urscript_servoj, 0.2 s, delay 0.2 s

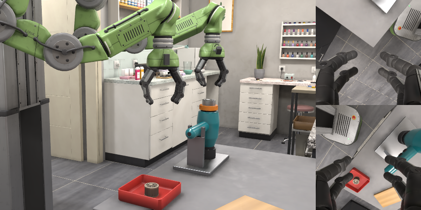R joints -31 -38 92 65 105 165 115, 374 -22 219, 0 1 -100, 93 36 0, 61, tips 19 -39 147, 18 39 147, -18 39 146, -18 -39 146. L joints 11 -6 85 36 115 154 118, 519 285 242, 0 0 -100, -96 -26 0, 41, tips 18 29 146, 18 -28 147, -18 -28 146, -18 28 146. Torso joints 793. Base. Camera 500 -1017 364, -14 98 -16, 99 14 1
servoj([-0.5353, -0.6596, 1.5970, 1.1327, 1.8410, 2.8723, 2.0014]) # right
rq_move(131) # right
set_thumb([0.019, -0.039, 0.147]) # right
set_index([0.018, 0.039, 0.147]) # right
set_middle([-0.018, 0.039, 0.146]) # right
set_ring([-0.018, -0.039, 0.146]) # right
servoj([0.1974, -0.0984, 1.4871, 0.6204, 1.9997, 2.6935, 2.0682]) # left
rq_move(171) # left
set_thumb([0.018, 0.029, 0.146]) # left
set_index([0.018, -0.028, 0.147]) # left
set_middle([-0.018, -0.028, 0.146]) # left
set_ring([-0.018, 0.028, 0.146]) # left
set_torso([0.793])
set_base([0.000, 0.000, 0.0000])

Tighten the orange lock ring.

servoj([-0.5357, -0.6686, 1.6039, 1.1263, 1.8358, 2.8763, 1.9979]) # right
rq_move(130) # right
set_middle([-0.018, 0.038, 0.146]) # right
set_ring([-0.018, -0.040, 0.146]) # right
servoj([0.1969, -0.1013, 1.4887, 0.6227, 1.9991, 2.6932, 2.0685]) # left
set_thumb([0.019, 0.029, 0.146]) # left
set_index([0.018, -0.029, 0.147]) # left
set_middle([-0.018, -0.029, 0.146]) # left
set_ring([-0.018, 0.029, 0.146]) # left
set_base([0.000, 0.000, 0.0001])
